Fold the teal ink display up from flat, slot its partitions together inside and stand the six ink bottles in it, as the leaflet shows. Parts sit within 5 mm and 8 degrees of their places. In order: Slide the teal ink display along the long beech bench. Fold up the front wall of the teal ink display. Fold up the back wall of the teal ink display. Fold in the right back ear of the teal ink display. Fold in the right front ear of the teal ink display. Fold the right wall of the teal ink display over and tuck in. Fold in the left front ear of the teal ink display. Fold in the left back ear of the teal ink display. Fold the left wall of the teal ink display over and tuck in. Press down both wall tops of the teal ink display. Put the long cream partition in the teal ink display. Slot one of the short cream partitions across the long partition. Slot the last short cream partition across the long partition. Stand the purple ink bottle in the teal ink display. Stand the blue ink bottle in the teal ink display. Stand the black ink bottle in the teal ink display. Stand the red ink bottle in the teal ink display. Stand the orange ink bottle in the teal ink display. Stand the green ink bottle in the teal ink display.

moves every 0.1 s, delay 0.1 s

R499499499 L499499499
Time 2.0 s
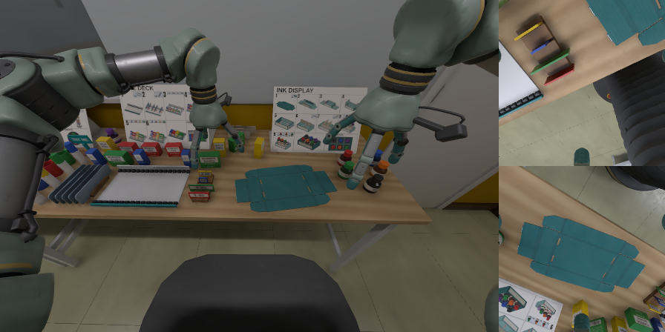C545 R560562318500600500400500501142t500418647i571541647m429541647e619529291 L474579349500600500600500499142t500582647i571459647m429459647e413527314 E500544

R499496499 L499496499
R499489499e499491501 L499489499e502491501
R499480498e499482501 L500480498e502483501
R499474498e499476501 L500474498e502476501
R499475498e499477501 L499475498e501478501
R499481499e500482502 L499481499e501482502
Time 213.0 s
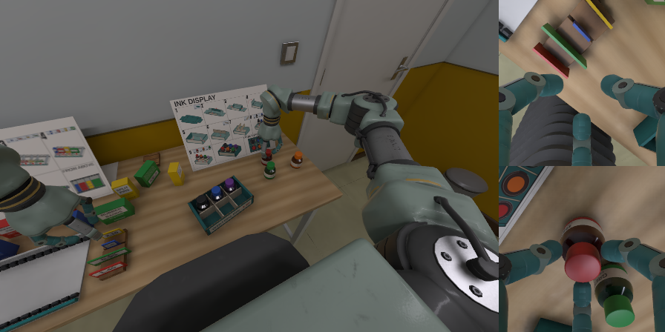C548 R521625386500600500556500417040t500472647i524514646m476514646e576556342 L403601289500600500484500599039t500528646i524486647m476486647e361538232 E475547

Rt500505500i497498500m503498500
R501497499i496498500
Rt500505500i496498500m503498500
Rt500505500i496498500m503498500
Rt500505500i496498500m503498500
Rt500501500i500499500m503498501
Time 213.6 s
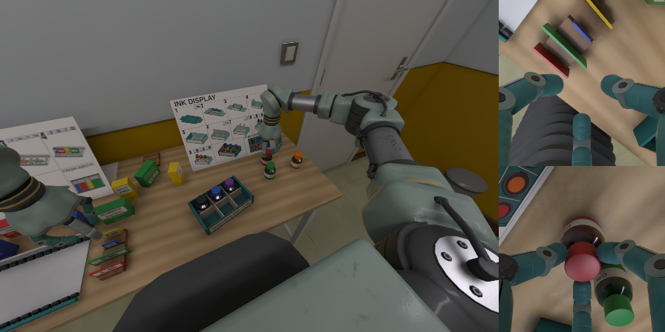C548 R521625386500600500556500417031t500477647i521512647m479512646e576556342 L403601289500600500484500599039t500528646i524486647m476486647e361538232 E475547

R500498498i501500500m503498501
R500495498t500503499i498498499m501499500
R500478499t500510496i489494496m507496496
R500459499t500515494i483491492m513492492
R500445499t500514494i482490491m515491492
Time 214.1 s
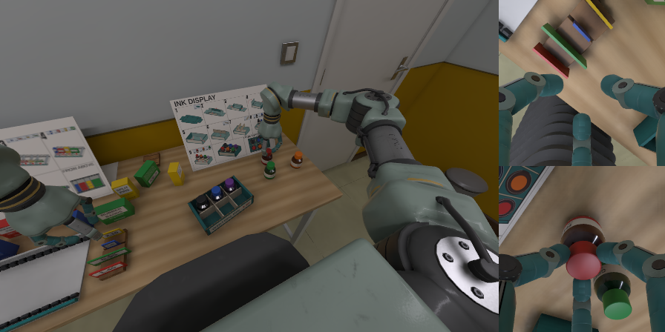C548 R521623386500600500556500417028t500479647i520512647m481511647e577555342 L403601289500600500484500599039t500528646i524486647m476486647e361538232 E475547

R499443496
R493446487500498499500t500514494i482488490m516491491
R484452476500496499500t500515493i480487489m519490490
R472467460500494499500t500516492i479487488m520490489e491487501
R463483447499493500500e486497504
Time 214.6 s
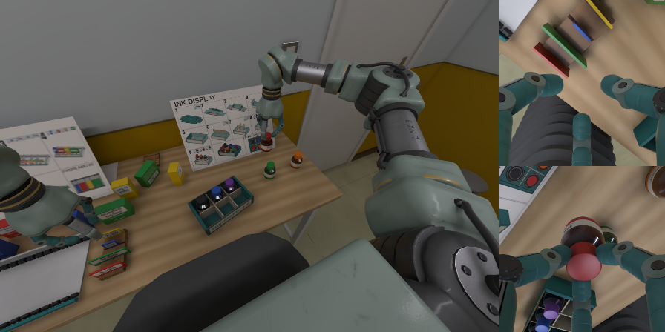C548 R517597380500600501558500419025t500481646i519512647m482510646e577541341 L403601289500600500484500599039t500528646i524486647m476486647e361538232 E475547

R458494439499492500500m519490489
R457498438499492500500
R457499438500492500500
R457499438500492500500
R458498438499491500500
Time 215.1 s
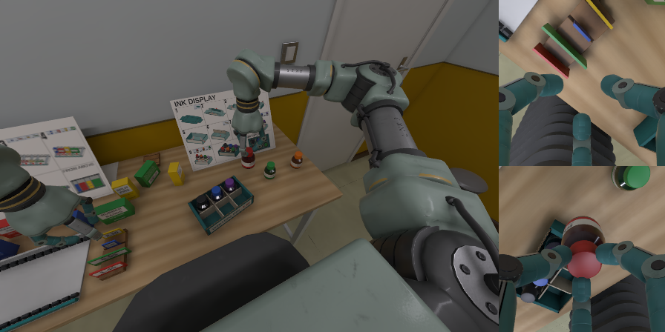C548 R498595353501600501568500427025t500481646i519512647m482510646e569541343 L403601289500600500484500599039t500528646i524486647m476486647e362538232 E475547

R458498439499491501500
R458498439499492501500
R459500439499492500500
R462505443499492500500t500515493m520491489
R467512451500493500500
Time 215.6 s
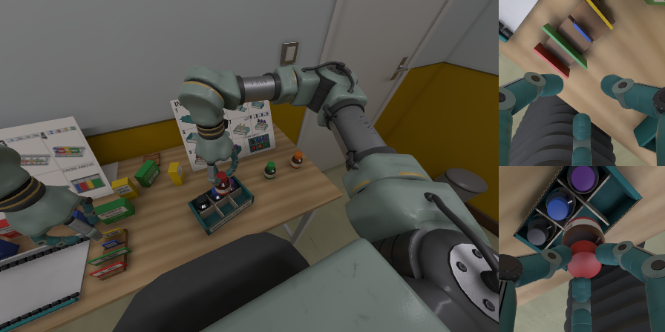C548 R478595325501600500578500437025t500481646i519512647m482510646e547541346 L403601289500600500484500599039t500528646i524486647m476486647e362538232 E475547

R478522466500496501500
R489529481500498501500
R497532493
R501529498
R502519499
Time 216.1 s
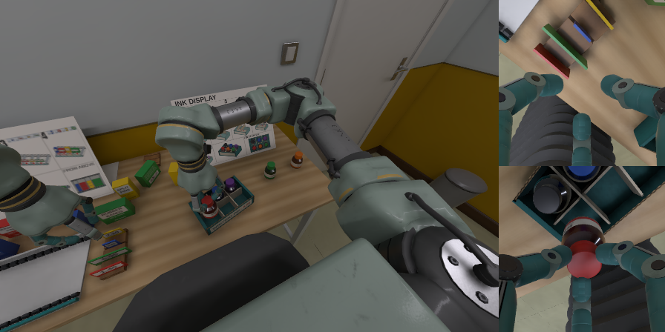C548 R469607314500600500581500441025t500481646i519511647m482510646e532549345 L404601289500600500484500599039t500528646i524486647m476486647e362538232 E475547

Rm521492489
R501500500
hold
hold
hold
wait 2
